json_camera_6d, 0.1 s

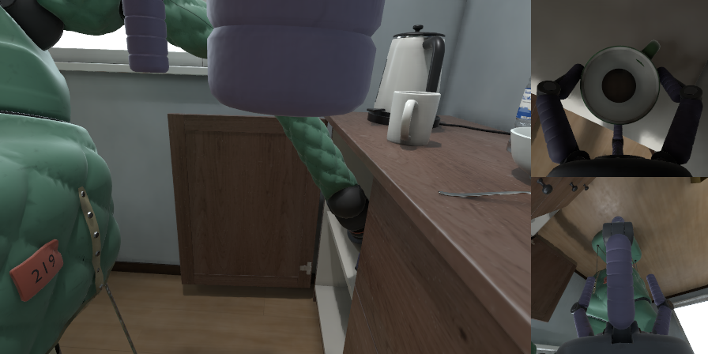R -47 -18 56, -4 94 35, -5 35 -94, 102. L 300 212 725, 55 68 49, 69 -3 -72, 102. Camera 931, 3 -94 -35
{"right": {"position": [-0.047, -0.018, 0.056], "rotation": [0.998, 0.052, -0.038, -0.054, 0.350, -0.935], "gripper": 0.102}, "left": {"position": [0.300, 0.212, 0.725], "rotation": [0.476, -0.735, 0.483, 0.689, -0.029, -0.724], "gripper": 0.102}}

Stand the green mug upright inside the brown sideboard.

{"right": {"position": [-0.047, -0.019, 0.056], "rotation": [0.998, 0.051, -0.039, -0.054, 0.350, -0.935], "gripper": 0.102}, "left": {"position": [0.290, 0.195, 0.714], "rotation": [0.476, -0.735, 0.483, 0.689, -0.029, -0.724], "gripper": 0.102}}
